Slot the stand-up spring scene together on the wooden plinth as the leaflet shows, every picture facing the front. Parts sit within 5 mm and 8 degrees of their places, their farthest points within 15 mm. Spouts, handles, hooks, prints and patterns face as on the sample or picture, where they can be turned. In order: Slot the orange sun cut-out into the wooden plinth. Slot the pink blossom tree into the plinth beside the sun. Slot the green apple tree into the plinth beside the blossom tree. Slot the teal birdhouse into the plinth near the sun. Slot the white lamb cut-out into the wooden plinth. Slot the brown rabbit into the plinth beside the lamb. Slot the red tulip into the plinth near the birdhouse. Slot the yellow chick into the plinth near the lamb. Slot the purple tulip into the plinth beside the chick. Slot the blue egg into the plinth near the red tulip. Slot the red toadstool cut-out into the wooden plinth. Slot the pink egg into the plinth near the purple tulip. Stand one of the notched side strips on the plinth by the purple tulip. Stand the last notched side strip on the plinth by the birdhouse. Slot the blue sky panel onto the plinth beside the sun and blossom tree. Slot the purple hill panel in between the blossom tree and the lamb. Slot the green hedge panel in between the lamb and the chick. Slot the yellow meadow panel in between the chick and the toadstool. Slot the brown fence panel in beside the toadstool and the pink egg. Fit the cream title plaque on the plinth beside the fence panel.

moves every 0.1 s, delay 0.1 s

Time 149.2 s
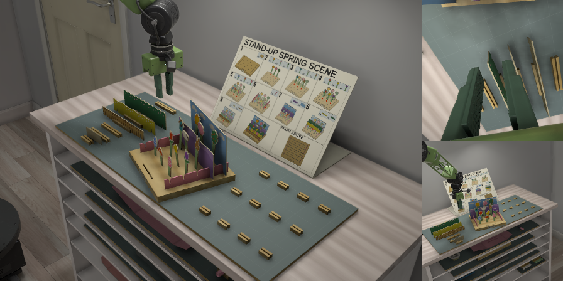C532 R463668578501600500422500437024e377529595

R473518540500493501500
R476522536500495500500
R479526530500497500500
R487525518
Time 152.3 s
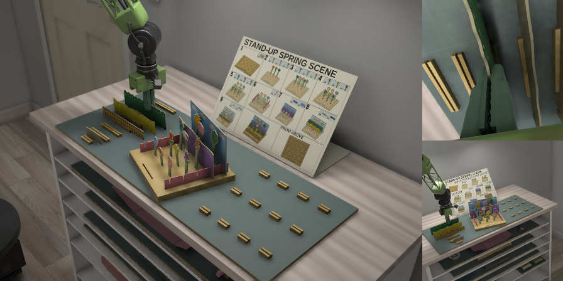C532 R451691596500600500427500431002e383533605

R502464495
R506456489
R509455479500501500500
R514459470500503500500
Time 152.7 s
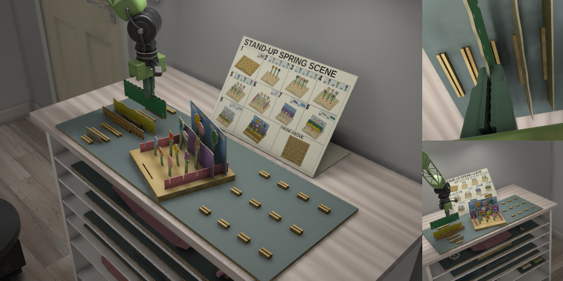C532 R453675593500600500427500431002e375525603

R518466463500504500500
R520471460500505500500
R521477456500506500500
R523482454500507500500
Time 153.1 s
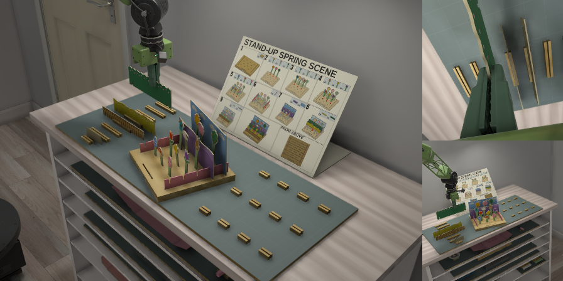C532 R461660576500600500423500436002e373524594

R523486453500507500500
R523489452500507500500
R524492451499507500500
R524495451499507499500
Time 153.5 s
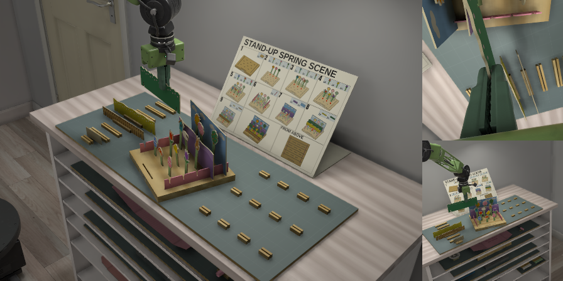C532 R470654555500600500417500445002e377531582

R524501452500507499500
R523506452500507500500
R522518456499506500500
R519529461499504499500
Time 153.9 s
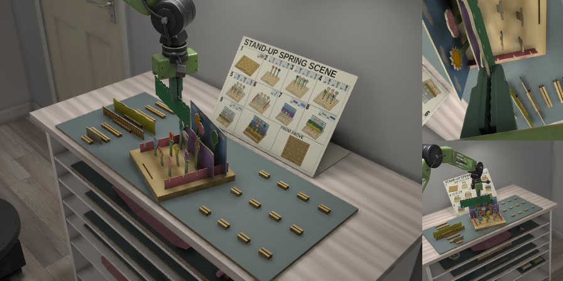C532 R480655534500600500411500454002e384545570

R513539473
R508543484
R504536494
R501524498
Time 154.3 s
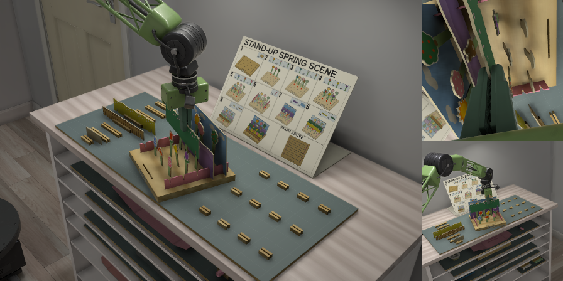C532 R485672524500600500410500456002e390557564

R499512501500500500500
hold
hold
R500499500
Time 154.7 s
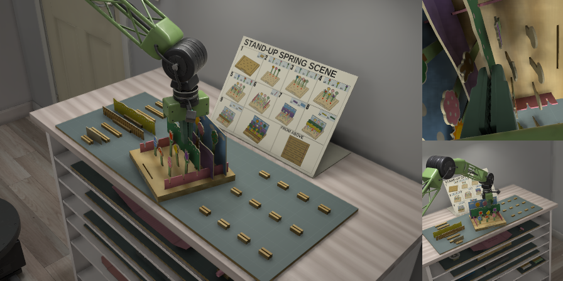C532 R485677524500600500410500456002e391558563

hold
hold
R500503500
R500506500
R500507500
